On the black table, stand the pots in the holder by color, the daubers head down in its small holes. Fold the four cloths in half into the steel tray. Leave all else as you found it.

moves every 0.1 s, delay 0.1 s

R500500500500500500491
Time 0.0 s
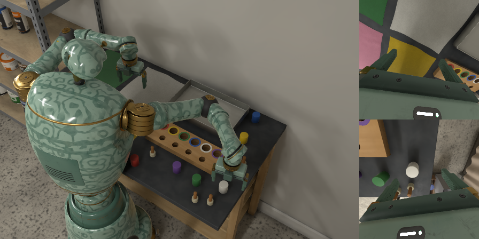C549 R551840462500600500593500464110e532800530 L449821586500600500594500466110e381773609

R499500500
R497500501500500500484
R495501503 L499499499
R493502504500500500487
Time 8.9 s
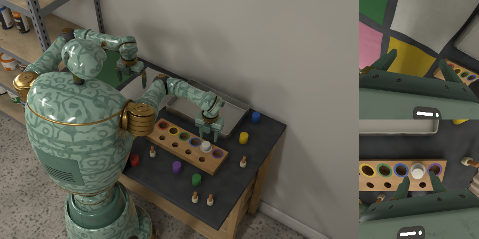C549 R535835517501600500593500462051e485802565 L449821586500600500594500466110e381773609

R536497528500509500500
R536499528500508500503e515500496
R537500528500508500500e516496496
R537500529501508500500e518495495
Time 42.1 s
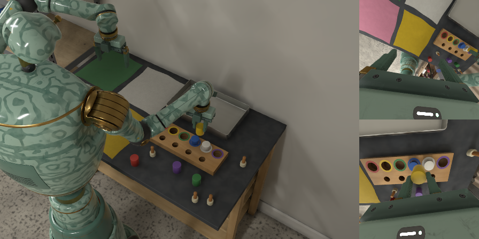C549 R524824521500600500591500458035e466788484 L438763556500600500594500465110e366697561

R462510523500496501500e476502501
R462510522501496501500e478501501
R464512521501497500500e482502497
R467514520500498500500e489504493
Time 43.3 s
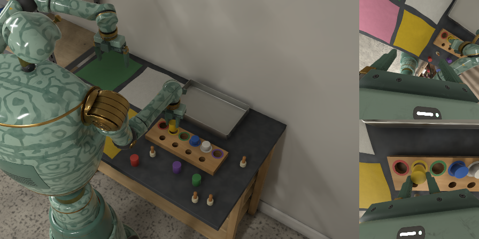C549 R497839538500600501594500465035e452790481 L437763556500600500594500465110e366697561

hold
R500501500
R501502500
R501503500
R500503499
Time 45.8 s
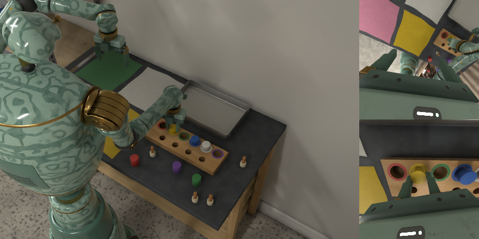C549 R497847538500600501594500465035e453790480 L437763556500600500594500465110e366697561

Re497499502
R499500499
hold
hold
hold
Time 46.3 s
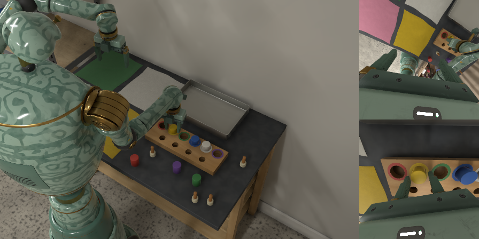C549 R497847538500600501594500465046e452790481 L437763556500600500594500465110e366697561

hold
R500494500
R500486500
R500477499
R498472498500500500503
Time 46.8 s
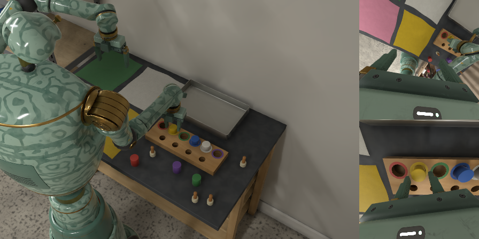C549 R497843538500600501594500465046e452790481 L437763556500600500594500465110e366697561

R490473491500499500500
R481480481499497500504e498509477
R473488473499495501500e498512466
R470496470499494501500e496512461
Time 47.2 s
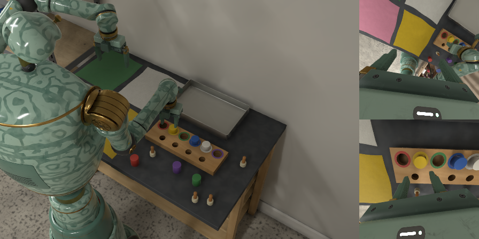C549 R492833533501600500595499468052e452792476 L437763556500600500594500465110e366697561

R469500469500494501500e497510458
R468501469500494501505e495508459
R468500468499494501500e492505461
R468500468499494501500e489503463
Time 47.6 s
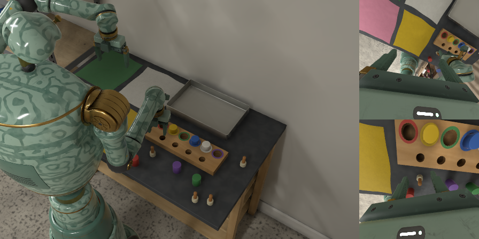C549 R479833521501600501597500476057e449796459 L438763556500600500594500465110e366697561

R468500468499494501500e491500462
R468501469499494501505e489498462
R469502470499494500500e490496463
R471503471500494500500e487495465
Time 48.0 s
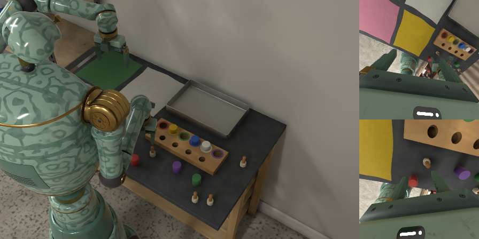C549 R466833508500600500599500484062e444797444 L437763556500600500594500465110e366697561

R476508476500496501500e488495471
R483514484500498501500e492495479
R490517491e497496487
R495515495e499498492
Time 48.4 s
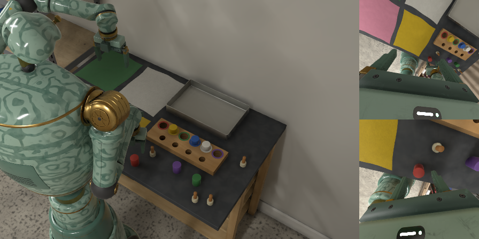C549 R457837500500600500599500490062e440795432 L437763556500600500594500465110e366697561

R498509497e500499496
R499503498
hold
hold
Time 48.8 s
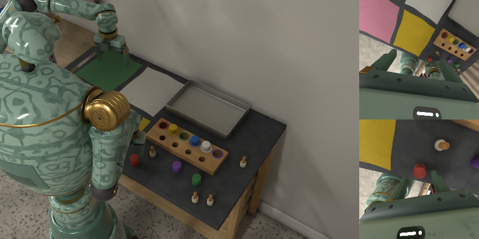C549 R456840499500600500599500490062e439794429 L437763556500600500594500465110e366697561

hold
hold
R500500500
R501500501
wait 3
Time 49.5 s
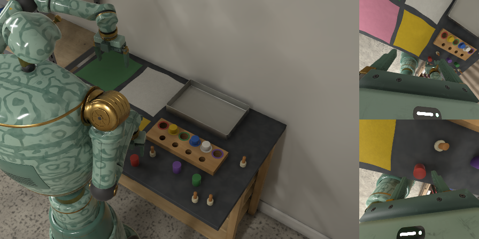C549 R457840499500600500599500489062e439794430 L437763556500600500594500465110e366697561

R500503498
R500507498499499500495
R499510497
R500512497
R500512497e498499496
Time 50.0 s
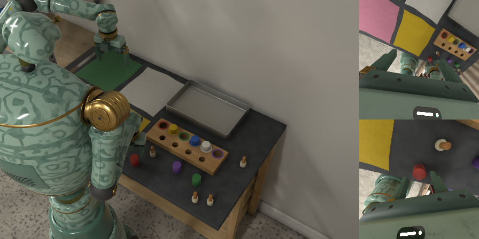C549 R456843499500600499600500490057e438794429 L437763556500600500594500465110e366697561

R500511499501500500497e503500497
R500509499e503500498
R500506500500500500500
hold
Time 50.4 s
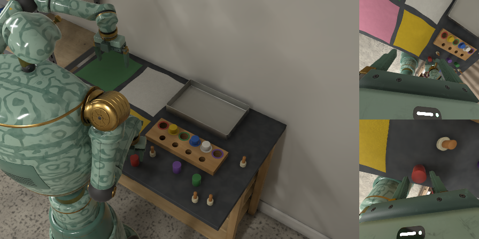C549 R457848498500600500600500490054e438794428 L437763556500600500594500465110e366697561

R500501500
R500500499500500500464
hold
hold
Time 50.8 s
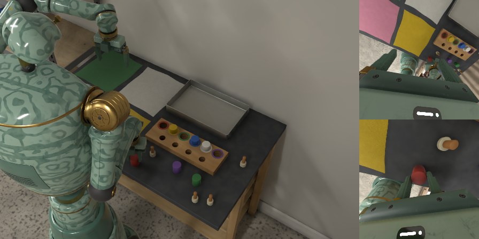C549 R457848498500600499600500490036e438794428 L437763556500600500594500465110e366697561

hold
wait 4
R500491500
R500482500
R500473500
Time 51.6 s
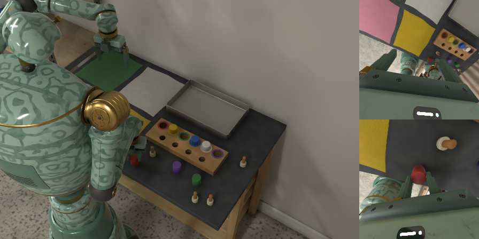C549 R457846498500600499600500490035e438794428 L437763556500600500594500465110e366697561

R501468501e520502502
R505467509500501500500e530505512
R511470519500502500500e537507524
R517482530500503500500e534508535
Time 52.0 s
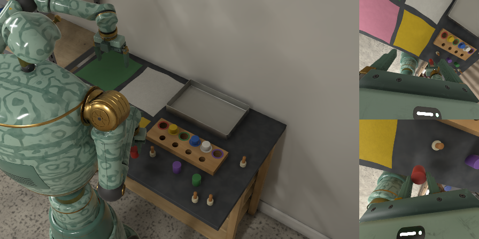C549 R458833500500600500599500490035e446795429 L437763556500600500594500465110e366697561

R521493538500504500500
R523498541500505500500
R523498541500504500500
R523499540501504500500e509498541
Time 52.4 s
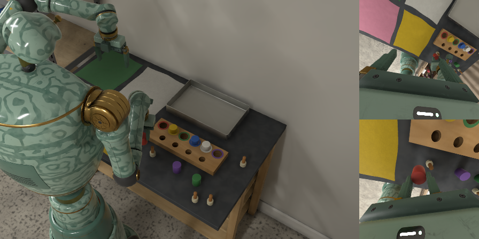C549 R467830515500600499599500484035e457797445 L437763556500600500594500465110e366697561

R523499540501504500500e507496540
R524499540501505499500e504494540
R523499540501505499500e502491541
R522500539501504499500e500490539
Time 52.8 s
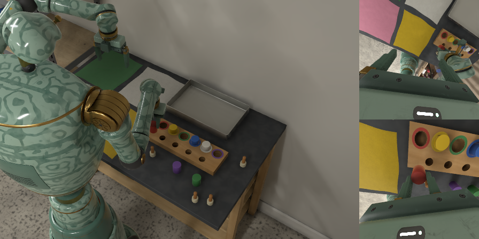C549 R477830532500600499597500477035e461796463 L438763556500600500594500465110e366697561

R520503536501504499500e498489536
R515511527
R510517517
R505518508
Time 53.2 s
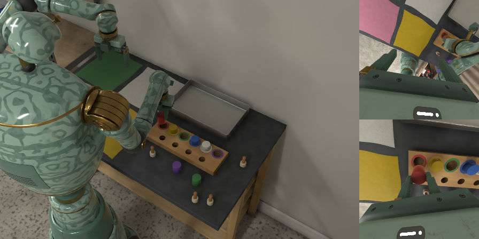C549 R485834545500600499596500473035e460791478 L438763556500600500594500465110e366697561

R501514504
R500508501
hold
hold
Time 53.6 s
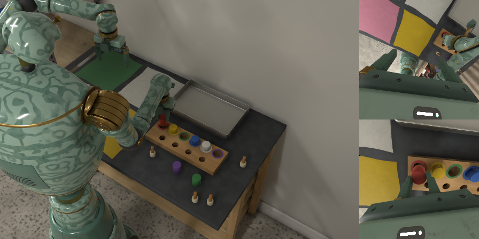C549 R485838547500600500596500473035e457790480 L437763556500600500594500465110e366697561

hold
hold
hold
R500500499
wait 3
R500500500
R500502500
R500503500
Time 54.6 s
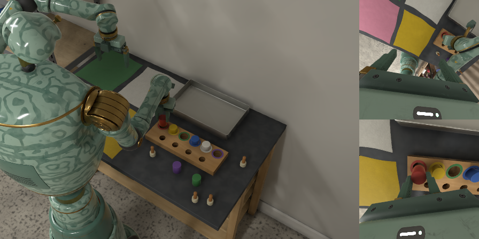C549 R485839547500600500596500473035e457790480 L437763556500600500594500465110e366697561

R499503500
R499503500
R500504500
R500504500
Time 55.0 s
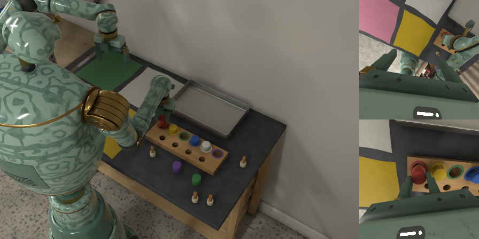C549 R485841547500600500596500473035e457790480 L437763556500600500594500465110e366697561

R500504500
R500505500
R499505499
R499505500
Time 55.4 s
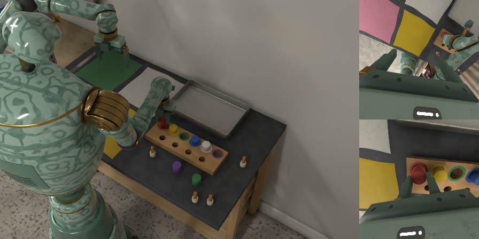C549 R486843547500600500596500473035e456790481 L437763556500600500594500465110e366697561

R500505500
R500505500
R500504499
R500504499
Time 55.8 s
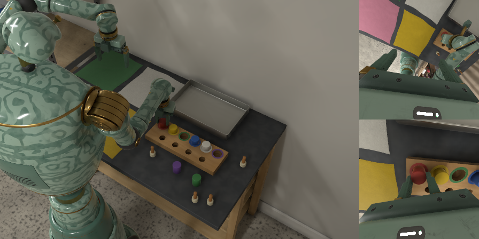C549 R485845547500600500596500473035e455790481 L437763556500600500594500465110e366697561

R500505499
R500505500
R500505500
R500499500
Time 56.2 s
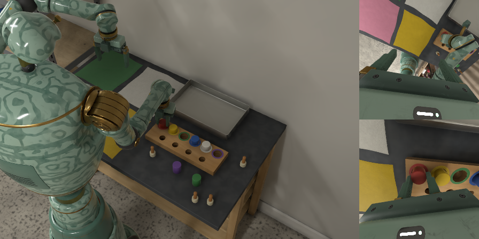C549 R485847547500600500596500473035e455790481 L437763556500600500594500465110e366697561

hold
hold
R499500499
hold
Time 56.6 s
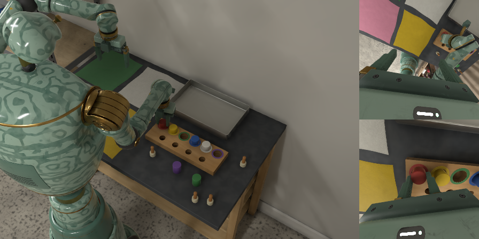C549 R486847547500600500596500473035e455790481 L438763556500600500594500465110e366697561

hold
R500500500500500500510
R500500500500500500509
hold
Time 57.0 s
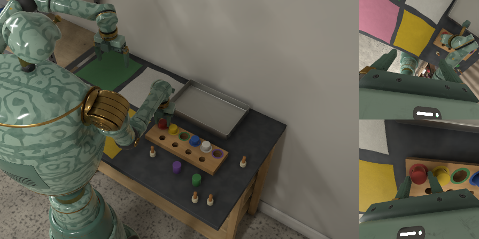C549 R485847547501600500596499473046e454790481 L437763556500600500594500465110e366697561

hold
R500495500
R500488500
R500479498
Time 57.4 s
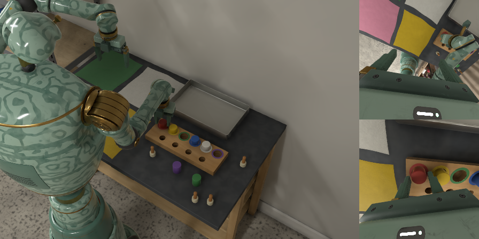C549 R485845547501600500596500473044e455790481 L437763556500600500594500465110e366697561

R501472497
R503472489500500500503e513504489
R507480475e516508477
R510489463500500501500e515510467
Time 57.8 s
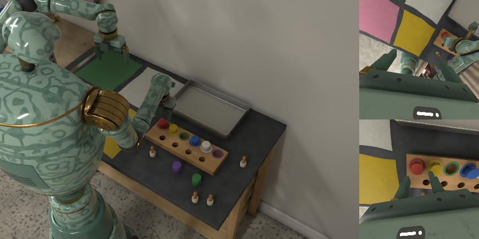C549 R486835544501600501596499473047e457791479 L437763556500600500594500465110e366697561

R512495457500500501503e512510463
R512499455499500501505e510508461
R512501455e508507461
R512501456499500501503e506505461
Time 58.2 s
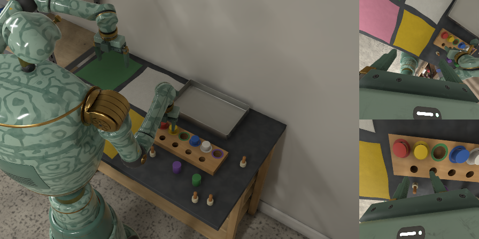C549 R491833526500600501596500473052e462795464 L437763556500600500594500465110e366697561

R512501455e504503461
R513501455500500500503e502501462
R513501455e500499463
R512501457499500500503
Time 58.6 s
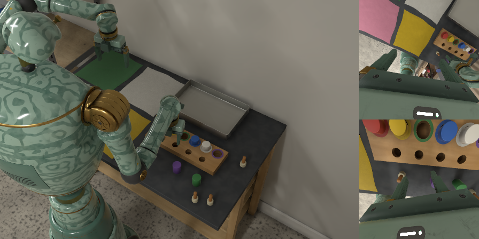C549 R496833508500600501596500473058e463797448 L437763556500600500594500465110e366697561

R511501459
R509506464
R507513474500500501500
R504517483
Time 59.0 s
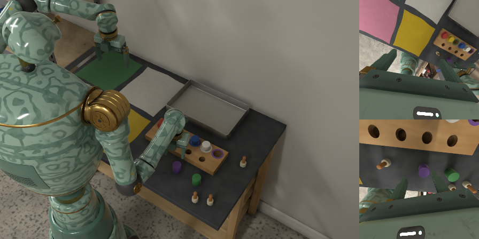C549 R500835492500600500596500473061e460796435 L437763556500600500594500465110e366697561

R502516491e488501499
R500511496e493500500
Re497500500
R500501499
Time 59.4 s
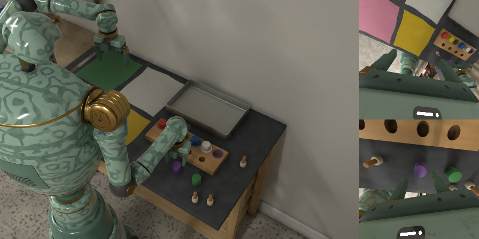C549 R501840489499600500596501473061e455796434 L437763556500600500594500465110e366697561

R500500500
hold
hold
R500503500
R501506500500501499495
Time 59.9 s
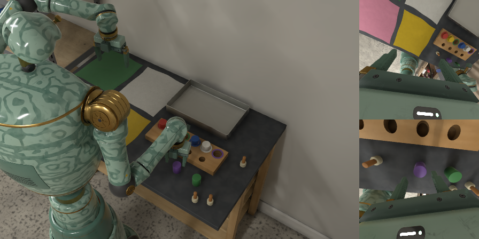C549 R501841489499600500596501473061e454796434 L437763556500600500594500465110e366697561

R501509501
R501511501500500499497
R501511501
R500510500500500500500
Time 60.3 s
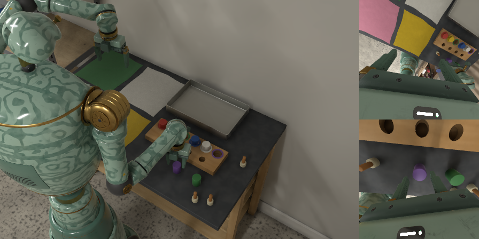C549 R501845489500600500596500473055e452796436 L437763556500600500594500465110e366697561

R500508500
R500506499
hold
hold
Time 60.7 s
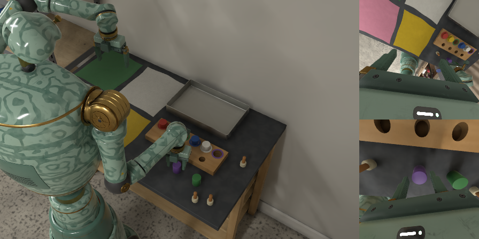C549 R502848489500600500596500472055e450797438 L437763556500600500594500465110e366697561

R500500500
R500500500500500500463
hold
hold
hold
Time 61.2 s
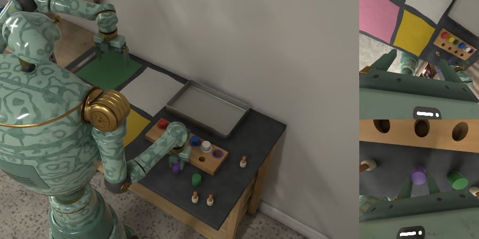C549 R502848489500600500596500472036e450797438 L437763556500600500594500465110e366697561

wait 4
R500491500e506499495
R500482500e511499491
R500473499e517498489
R501468500e523497489
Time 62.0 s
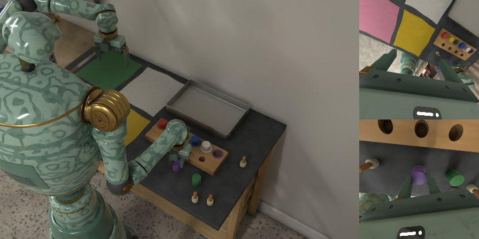C549 R502843489501600500596500472036e452796436 L437763556500600500594500465110e366697561

R510467504500501500500e533496494
R521471508
R532482513500502501500
R540493516
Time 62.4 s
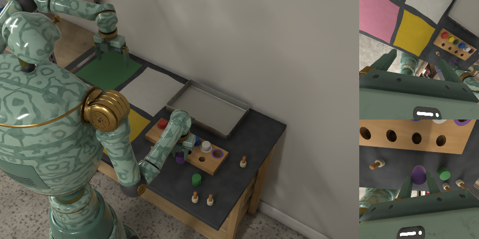C549 R507831491501600500596499472036e464795433 L437763556500600500594500465110e366697561

R543498518500502500500
R543499518500503499500e526494528
R543499517500503499500e525492528
R542499517500502499500e523491530
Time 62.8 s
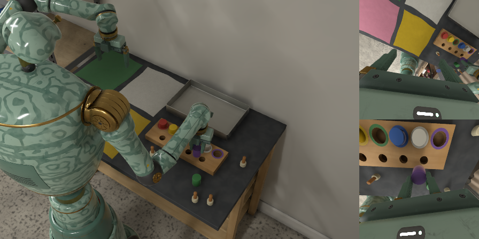C549 R525830498499600500595500468036e477793444 L437763556500600500594500465110e366697561

R541501517500502499500e520490531
R538503515500503498500e517490530
R528510511
R518517507
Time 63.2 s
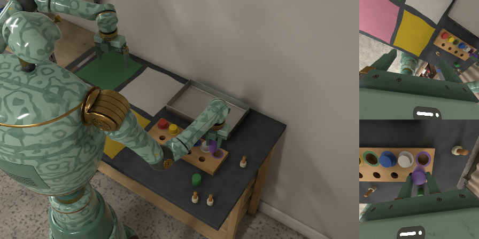C549 R541831504500600499593500464036e487788457 L438763556500600500594500465110e366697561

R509518504e492500520
R504515502e491501516
R501508501
R499503500
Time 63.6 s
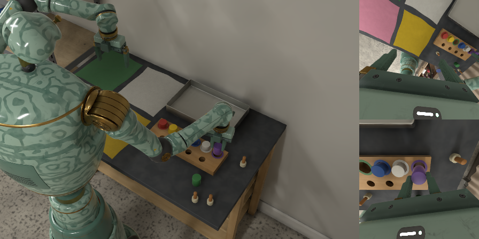C549 R545838506500600500593500464036e486788465 L437763556500600500594500465110e366697561

hold
hold
R500500500
R500501500
R500502501
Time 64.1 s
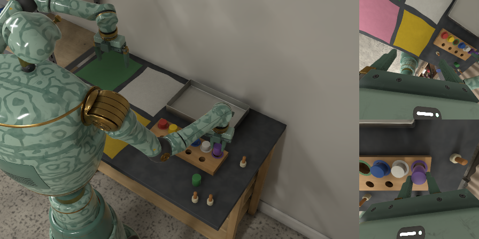C549 R545839506501600500593499464036e485788465 L437763556500600500594500465110e366697561

R500503501
R500503501
R500504500
R500505500
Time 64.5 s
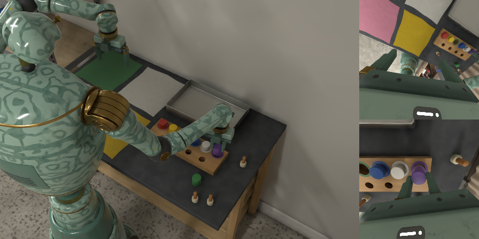C549 R545840506500600500593499464036e485788466 L438763556500600500594500465110e366697561

R500505500
R500505500
R500505499
R499505499
